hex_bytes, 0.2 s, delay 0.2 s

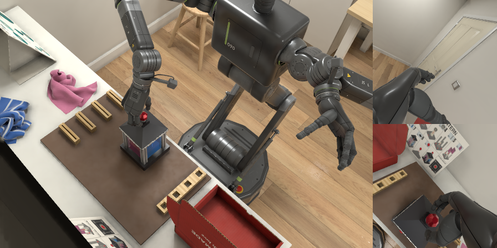R -86 1158 787, 12 97 20, -50 24 -84, 46, tips 15 16 124, 24 77 125, 6 77 125, -9 40 66, -21 39 60. L 370 831 482, -60 19 -77, -79 -4 61, 96, tips 15 12 123, 21 -106 124, 4 -106 125, -13 -107 122, -28 -104 102. Base. Camera 2205, 5 84 55, 100 -5 0

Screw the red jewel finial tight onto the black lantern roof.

80D7F87FB7BE70E3308358008008008008008008008008008008008008008008007FF7FB802800800800000800800800800800800800800800800800800800800800800800800
